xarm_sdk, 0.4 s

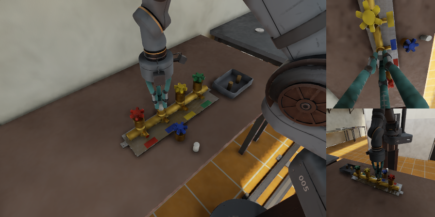R 440 -341 102, 0 -1 -100, -96 28 0, 18. Base. Camera 364 92 552, 10 -67 -74, -99 -9 -6
arm.set_servo_cartesian([439.5, -341.1, 101.5, -179.9, -0.4, -106.4])
arm.set_gripper_position(119)
base.move(0.0, 0.0, 0.0)

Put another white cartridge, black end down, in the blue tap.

arm.set_servo_cartesian([439.6, -341.2, 87.7, -180.1, -0.3, -106.4])
arm.set_gripper_position(1)
base.move(-0.1, -0.1, 0.0)
